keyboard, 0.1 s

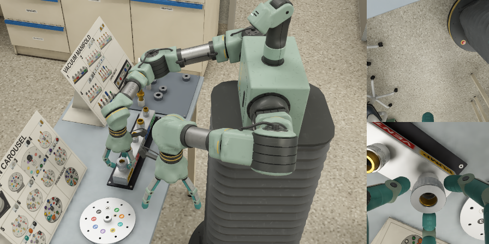R -211 1251 1135, 0 100 0, -16 0 -99, 47, tips 0 -32 147, 28 13 146, -26 17 146. L -24 1028 818, 0 100 0, 0 0 100, 142, tips 0 82 147, 71 -41 147, -71 -41 147. Base. Camera 2190, 1 68 73, 100 -1 0

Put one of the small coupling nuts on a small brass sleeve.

R> z2 index -1 0 0 middle -1 -1 1
